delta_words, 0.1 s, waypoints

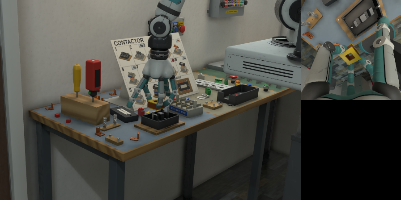R 39 423 1313, 0 100 1, 73 1 -68, 42, tips 0 -30 146, 97 -32 142, 16 23 145, -17 23 146, -96 -31 142. Base. Camera 548, 1 30 95, 100 -4 0

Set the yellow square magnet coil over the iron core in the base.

R right 6 down 4 away 27 close 14t500516493i503499498m498488495r502487495l500500500 B500500500
